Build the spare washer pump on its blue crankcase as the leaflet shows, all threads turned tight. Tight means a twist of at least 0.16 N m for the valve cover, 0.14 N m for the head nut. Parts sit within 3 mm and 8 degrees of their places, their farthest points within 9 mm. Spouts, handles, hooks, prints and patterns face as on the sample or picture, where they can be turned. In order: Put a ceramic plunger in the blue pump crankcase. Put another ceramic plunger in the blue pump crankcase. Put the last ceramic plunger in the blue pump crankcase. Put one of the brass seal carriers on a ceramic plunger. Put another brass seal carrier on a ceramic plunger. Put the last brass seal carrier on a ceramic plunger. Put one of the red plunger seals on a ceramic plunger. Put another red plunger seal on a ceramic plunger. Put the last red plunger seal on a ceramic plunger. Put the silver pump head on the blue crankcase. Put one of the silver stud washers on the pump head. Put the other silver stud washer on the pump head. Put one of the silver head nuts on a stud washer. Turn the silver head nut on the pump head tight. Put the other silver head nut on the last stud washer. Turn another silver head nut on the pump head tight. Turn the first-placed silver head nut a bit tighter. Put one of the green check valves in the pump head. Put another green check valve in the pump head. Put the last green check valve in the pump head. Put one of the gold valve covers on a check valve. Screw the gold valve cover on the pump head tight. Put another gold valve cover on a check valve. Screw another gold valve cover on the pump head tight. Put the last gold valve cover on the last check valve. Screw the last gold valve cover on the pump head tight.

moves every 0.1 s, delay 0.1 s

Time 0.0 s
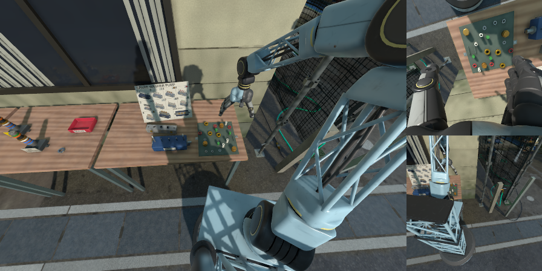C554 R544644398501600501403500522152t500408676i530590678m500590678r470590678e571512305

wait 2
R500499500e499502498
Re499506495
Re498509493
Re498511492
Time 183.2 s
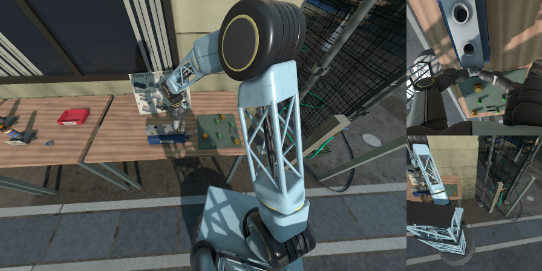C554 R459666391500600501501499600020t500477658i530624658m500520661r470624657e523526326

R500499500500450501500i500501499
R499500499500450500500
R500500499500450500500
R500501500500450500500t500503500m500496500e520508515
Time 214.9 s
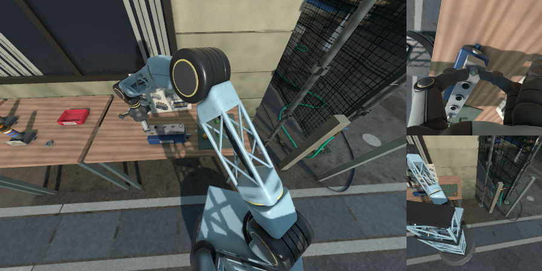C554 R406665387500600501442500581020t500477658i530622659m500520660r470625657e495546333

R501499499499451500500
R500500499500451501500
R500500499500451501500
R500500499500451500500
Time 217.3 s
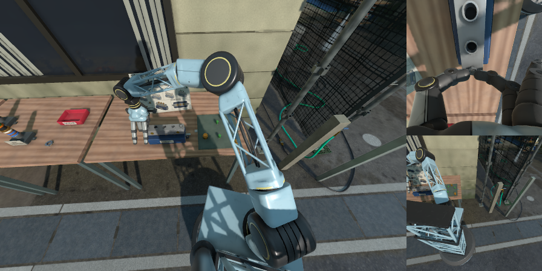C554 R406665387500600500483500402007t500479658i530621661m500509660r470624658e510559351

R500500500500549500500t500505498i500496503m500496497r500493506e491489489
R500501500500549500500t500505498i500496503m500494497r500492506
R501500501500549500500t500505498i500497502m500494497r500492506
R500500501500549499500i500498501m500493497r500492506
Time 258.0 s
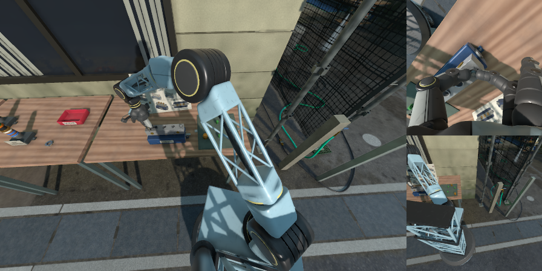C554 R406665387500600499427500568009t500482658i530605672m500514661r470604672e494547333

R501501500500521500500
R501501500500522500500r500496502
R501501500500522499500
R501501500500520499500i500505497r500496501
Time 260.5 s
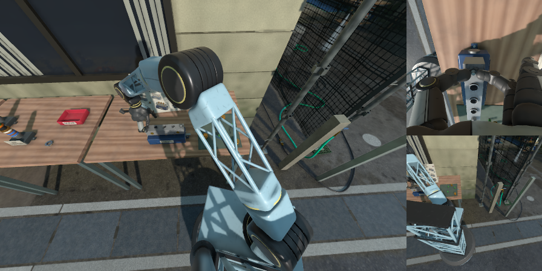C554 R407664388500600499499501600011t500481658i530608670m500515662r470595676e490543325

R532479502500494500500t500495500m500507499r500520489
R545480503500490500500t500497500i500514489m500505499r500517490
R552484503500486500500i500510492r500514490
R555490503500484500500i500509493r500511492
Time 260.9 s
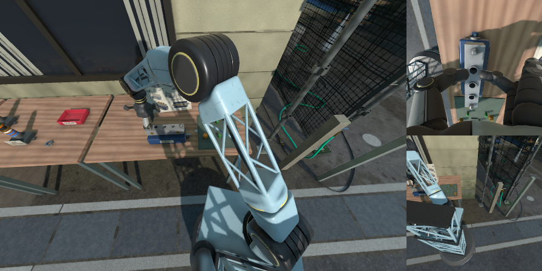C554 R423656389500600500485500599021t500477658i530617664m500521661r470615664e501533323

R556493503500485500500i500509492r500508494e540479498
R556497503499485500500i500505496r500506496
R555501503499485500500i500503497
R551507502499487500500
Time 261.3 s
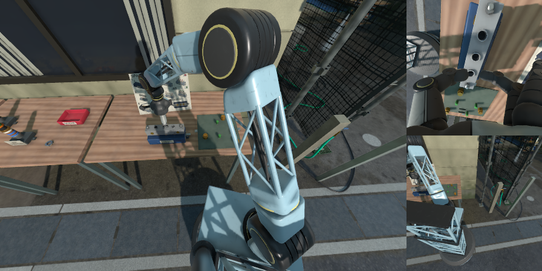C554 R443655390499600500467500594022t500476658i530624657m500521661r470624657e517526322

R544512502500490499500i500501499
R529515502i500504496r500502498
R514513501i500504496r500502498
R504508500
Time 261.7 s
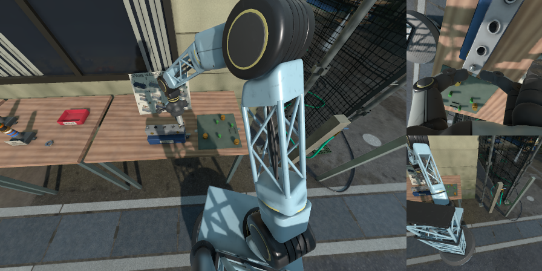C554 R458659391500600500456500590022t500476658i530622659m500521661r470623659e523524323

R501503500500500500500i500504496
R500500500i500503497r500503497
hold
hold
hold
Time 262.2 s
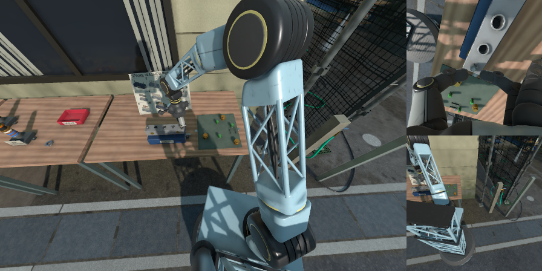C554 R459661391500600500456500590022t500476658i530620661m500521661r470622659e523524323

Ri500503497
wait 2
R501504500i500503497
R501509500
R501511500
R500509500t500502500i500505495m500498500r500502498
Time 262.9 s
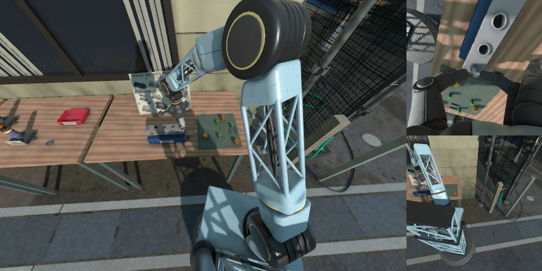C554 R459664391500600500456500590022t500476658i530619662m500521661r470622659e522525324

R500506500t500505500m500494500
R500505500t500505500
Rt500505500m500494500r500503497
Rt500504500m500494500
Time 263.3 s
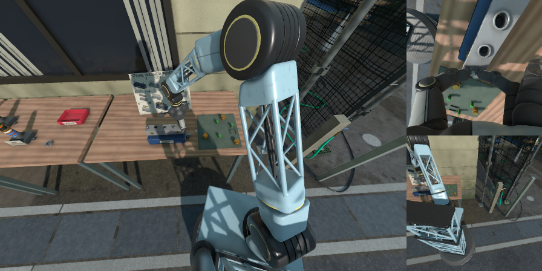C554 R459666391500600500456500590011t500481658i530619662m500515661r470621660e522526325

Rt500499500m500494500
Rt500500499m500498499
Rt500510493i500504497m500484489r500502498
R501500500500502500500t500520487i500501500m500470477r500499501
R501499500500508500500t500526481i500496503m500461465r500495504
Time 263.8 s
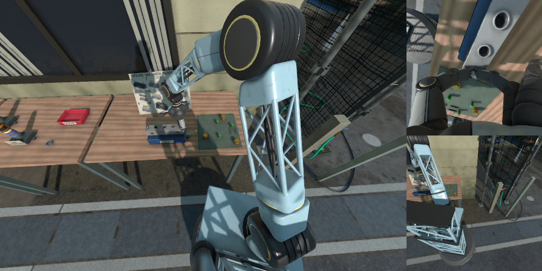C554 R459666391500600500456500590009t500481658i530620661m500513661r470620661e522526325

R501499500500514500500t500526481i500491507r500493505
R501499500500518500500t500528480i500492506m500459464r500492506
R501500500501519500500i500495503r500492505
R500500500501519500500i500498501m500459463r500492505
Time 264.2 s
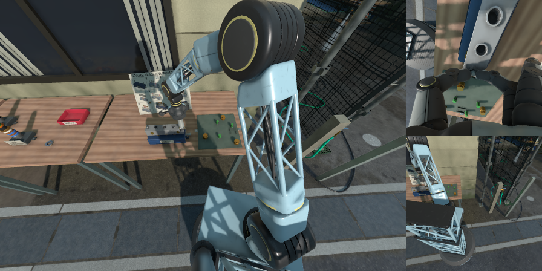C554 R459666391500600499474500597009t500482659i530609669m500514662r470612667e520526323

R500500500500519500500m500459462r500493504
R500500500500519500500i500503498r500493504
R501500500500518499500r500493504
R500500500500512499500
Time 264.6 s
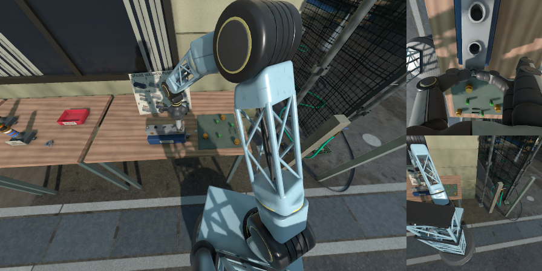C554 R459665391500600500499500600008t500482659i530604673m500514662r470603673e517525322

Rr500496502
hold
hold
R501500500501509500500r500498501
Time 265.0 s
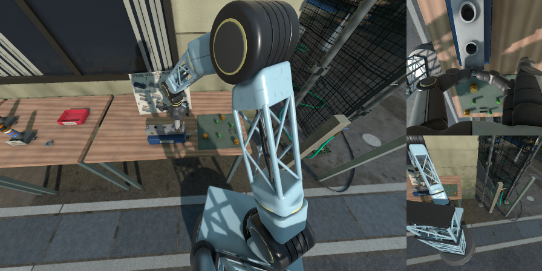C554 R459665391500600500506500600008t500482659i530605672m500514662r470598675e517525322

R501501500501517500500
R501501500500522500500
R501501500500522500500
R501501500500522500500
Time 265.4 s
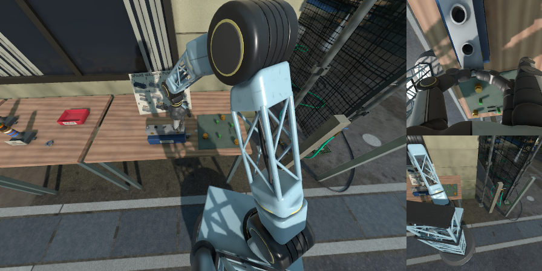C554 R459666391500600500528500596008t500482659i530605672m500514662r470597676e515525320

R501501500500521499500
R501501500500514499500
hold
hold
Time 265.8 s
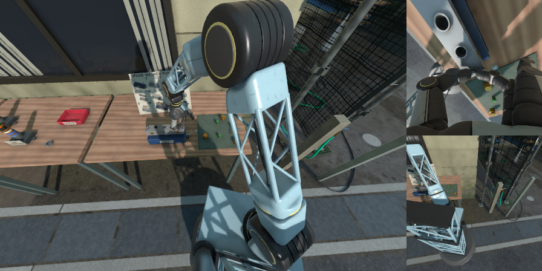C554 R459665391500600500548500587008t500482659i530605672m500514662r470597676e513525319

R501500500t500521486i500502498m500466473r500499500
R501499500500501500500t500508496i500501499m500486493
Rt500499500i500501500m500500501r500501500
R501498500m500501500r500501500
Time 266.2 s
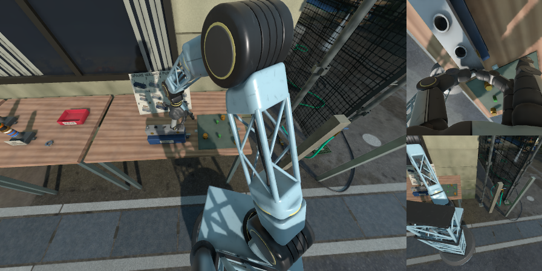C554 R459665391500600500549500587008t500482659i530602674m500513662r470596676e513525318

R504494502
R510490505t500499500m500502500
R524491512500499500500t500498499i500507495m500504499r500509495
R539495519500497500500t500497498i500513491m500506498r500515491
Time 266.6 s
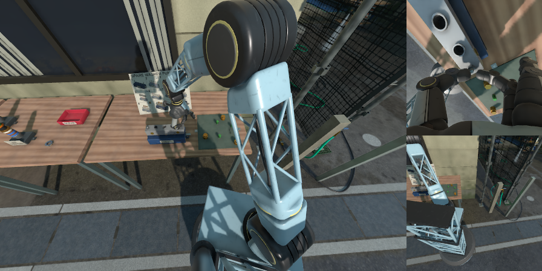C554 R463662393500600500549500587013t500479660i530606672m500515662r470599675e515523318

R550502525500495500500t500496498i500514490m500507498r500516490
R553508526500494500500t500497499i500512491r500515490
R552512525500493500500i500508493r500513490
R553515526500493500500m500501500r500510492
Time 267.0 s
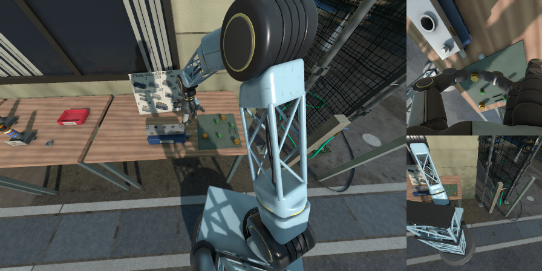C554 R481664402500600500543500590022t500476658i530620661m500521660r470617664e525524323

R552517526500493500500i500504496
R552519525501493500500i500505496r500505496
R551521524501493500500r500502498
R550522524500493500500t500501500
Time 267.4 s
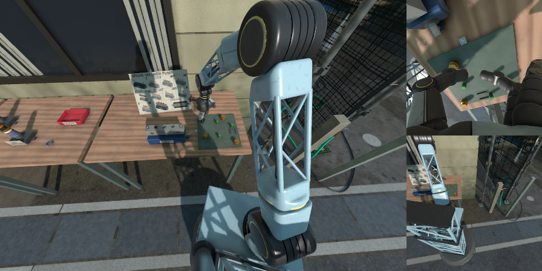C554 R505672414500600500532500595023t500476658i530624658m500522660r470623658e534528331

R545526523500494500500i500501499r500502498
R539528519500495500500
R526524512
R514517506
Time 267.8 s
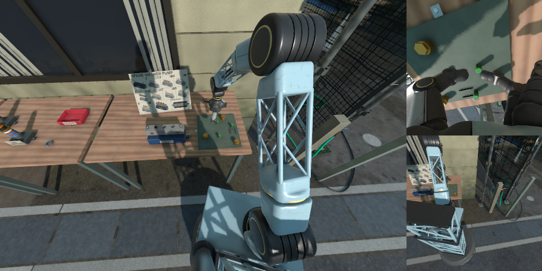C554 R519682421500600499525501597022t500476657i530625657m500522660r470622659e542535340

R504509502
hold
hold
hold
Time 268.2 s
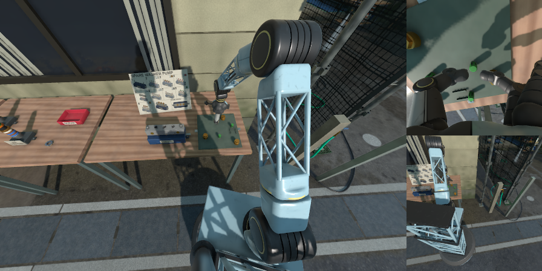C554 R521685422500600500526500597022t500476657i530625657m500522660r470622659e542536342

hold
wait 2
R500506499
R500511499
R501513499
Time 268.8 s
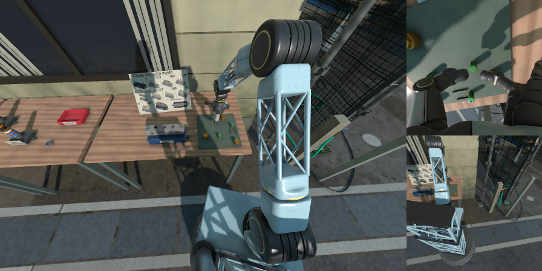C554 R521687422500600500526500597022t500476657i530625657m500522660r470622659e542537343

R500509500t500501500m500498500r500502498
R500506500t500504500m500495500
R500505500m500495500
Rt500504500m500495500
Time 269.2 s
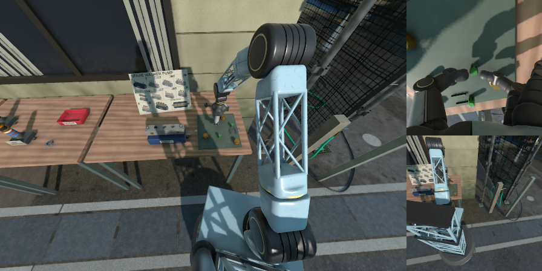C554 R521690422500600500526500597017t500478657i530625657m500519660r470622660e541539344

Rt500503501m500495500
Rt500498501m500495500
Rt500501498i500498502m500495497r500502498
Ri500496504r500500499
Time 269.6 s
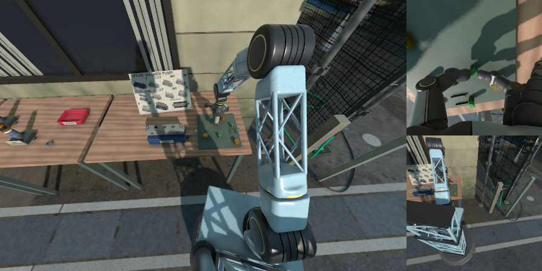C554 R521691422500600500526500597012t500479658i530625657m500515661r470621660e541539344

Rt500505498i500495504m500496498r500499501
Ri500496503r500499500
Ri500496503m500495498r500500499
Rt500505498i500493505m500493497r500499501
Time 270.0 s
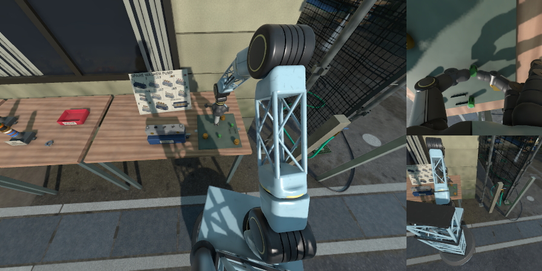C554 R521691422500600500526500597011t500480658i530619661m500515660r470618663e541539344

R500497500t500506497i500492506r500492505
R499491500i500492506m500492496r500492506
R494479498t500507497i500493504m500491496r500494504
R486467495i500495503m500490495r500494504
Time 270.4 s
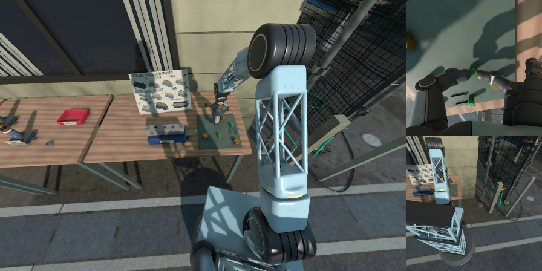C554 R521688422500600500526500597011t500480658i530611668m500515660r470611667e541537342

R474460492501499500500t500508496i500495503m500489494r500494504
R463462488500497500500i500496503m500488494r500494504
R455467486500496500500t500509495i500495503m500487493r500495503
R451471485499495500500
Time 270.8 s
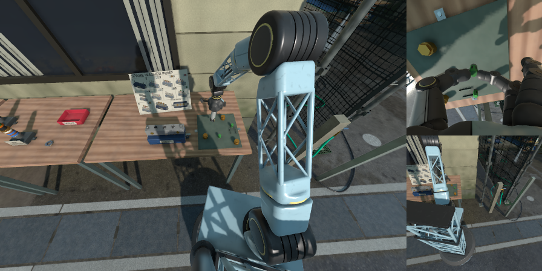C554 R510674418500600500523500597011t500481658i530605671m500515660r470605671e536529333

R449475484500495499500i500497502m500485493r500497501
R448479484500494500500t500510494i500496502m500485492r500496502
R447482483500494500500i500496502m500484491r500495502
R447483483499494500500r500495503e484498492
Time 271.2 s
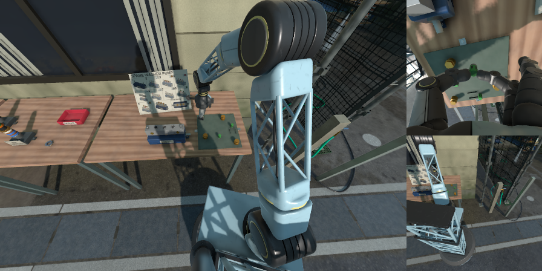C554 R487663411500600501515499599011t500481658i530599674m500515661r470600674e528526327

R446485482499495500500i500497501r500495502
R446487482500495500500i500496501
R445489482500494500500
R444490482500494501500
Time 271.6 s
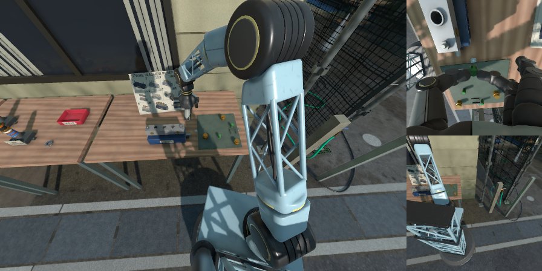C554 R467658404501600501508499600011t500481658i530595676m500515661r470595676e520526324

R445493483499494501500
R445493483500495500500
R444495482500494500500
R444498481500494500500
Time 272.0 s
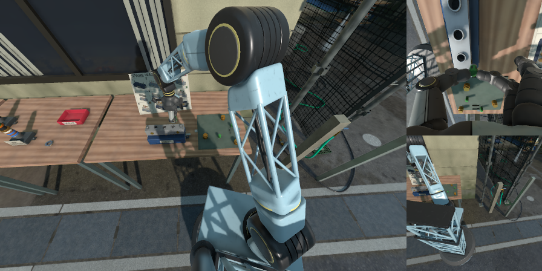C554 R445655397500600500501500600011t500481658i530595676m500515661r470595676e510529323

R447501483500495501500
R450504484
R460508487500498501500
R475510491500499500500
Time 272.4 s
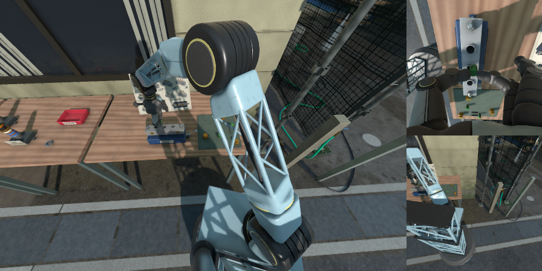C554 R422656389500600500494500600011t500481658i530595676m500515661r470595676e500534323

R489509496
hold
hold
hold
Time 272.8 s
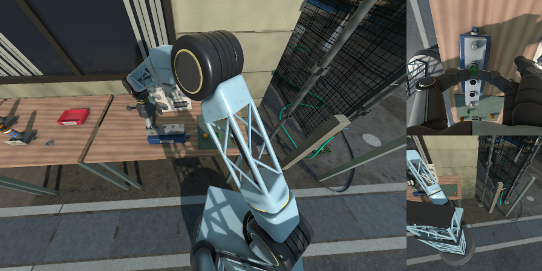C554 R419659388500600500494500600011t500481658i530595676m500515661r470595676e498536323

hold
R500500500
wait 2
R500501501
R500503501
R500504501
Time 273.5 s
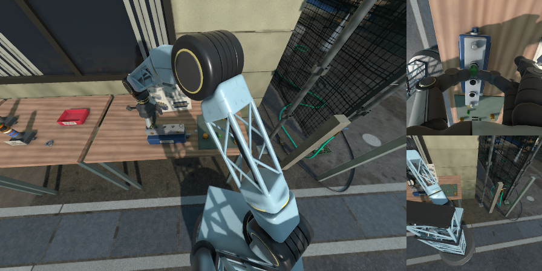C554 R419659389500600500494500600011t500481658i530595676m500515661r470595676e497536324

R500504500
R501504500
R501506500
R500508500
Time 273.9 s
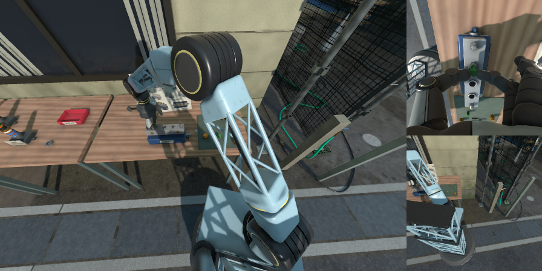C554 R419660389500600500494500600011t500481658i530595676m500515660r470595676e497537324

R500511500
R500511500
R501512500
R501513500t500511494i500500501m500485493
